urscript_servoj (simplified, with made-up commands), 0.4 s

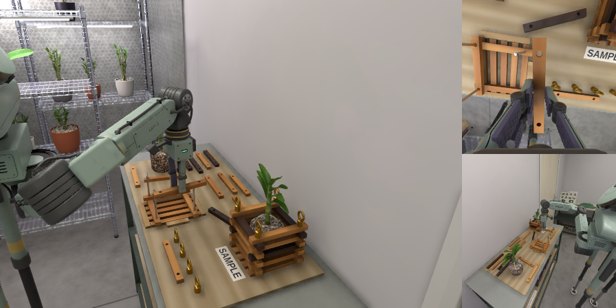R joints 80 114 -65 112 122 -102 33, 596 -106 983, 0 0 -100, 14 -99 0, 17. Torso joints 556. Base. Camera 396 -921 1454, 37 84 -41, 92 -39 2
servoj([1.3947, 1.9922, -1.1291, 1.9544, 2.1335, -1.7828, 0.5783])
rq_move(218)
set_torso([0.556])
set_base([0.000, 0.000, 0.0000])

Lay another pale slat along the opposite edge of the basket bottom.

servoj([1.3164, 1.9763, -1.0906, 2.0042, 2.1530, -1.7872, 0.8596])
rq_move(235)
set_torso([0.558])
